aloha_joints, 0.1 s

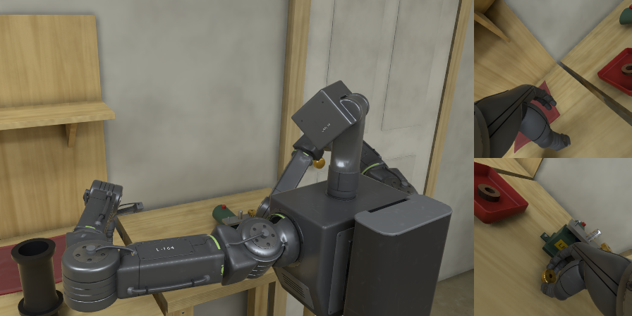R joints 112 13 -134 124 -130 66 -49, 441 -41 17, 0 0 -100, 100 -10 0, 21, tips 13 22 105, 20 56 105, 5 55 106, -8 34 55, -18 33 50. L joints 124 85 -121 115 78 -57 27, 488 378 149, 0 -1 -100, -99 11 0, 54, tips 13 -6 105, 20 -73 106, 5 -73 106, -8 -34 56, -18 -33 50. Torso joints 700. Base. Camera -557 687 777, 78 -53 -35, -55 -83 3
[2.161, 1.488, -2.106, 2.000, 1.358, -1.003, 0.472, 0.67, 0.013, -0.006, 0.105, 0.020, -0.073, 0.106, 0.005, -0.073, 0.106, -0.008, -0.034, 0.056, -0.018, -0.033, 0.050, 1.958, 0.220, -2.341, 2.158, -2.276, 1.145, -0.851, 0.26, 0.013, 0.022, 0.105, 0.020, 0.056, 0.105, 0.005, 0.055, 0.106, -0.008, 0.034, 0.055, -0.018, 0.033, 0.050, 0.700, 0.000, 0.000, 0.000]

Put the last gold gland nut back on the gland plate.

[2.161, 1.488, -2.106, 2.000, 1.358, -1.003, 0.472, 0.67, 0.013, -0.006, 0.105, 0.020, -0.072, 0.106, 0.005, -0.072, 0.106, -0.009, -0.034, 0.055, -0.017, -0.033, 0.050, 1.958, 0.219, -2.341, 2.157, -2.277, 1.145, -0.850, 0.05, 0.015, 0.041, 0.099, 0.019, 0.048, 0.103, 0.005, 0.047, 0.103, -0.008, 0.034, 0.053, -0.018, 0.033, 0.048, 0.700, 0.000, 0.000, 0.000]
